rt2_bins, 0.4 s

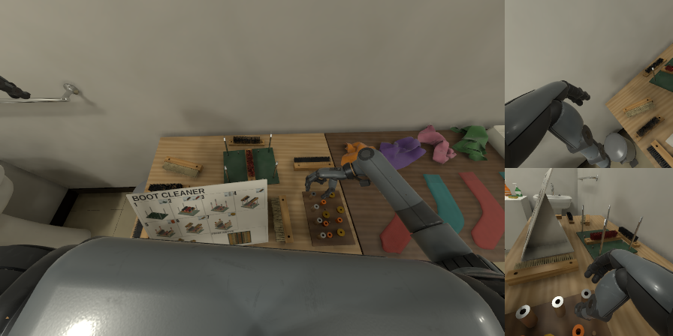R 403 -239 79, -46 26 -85, 49 87 0, 49, tips 17 14 124, 26 79 125, 6 79 125, -13 40 67. L 331 509 515, 0 1 -100, -100 1 0, 96, tips 17 13 122, 29 -106 123, 6 -107 125, -13 -40 67. Base. Head 4 60. Camera 117 5 740, 50 3 -87, 7 -100 0

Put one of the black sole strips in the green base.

0 128 128 128 128 128 128 123 128 128 128 128 128 128 128 128 128 128 128 128 138 130 113 142 127 109 0 128 128 128 128 128 128 128 128 128 128 128 128 128 128 128 128 128
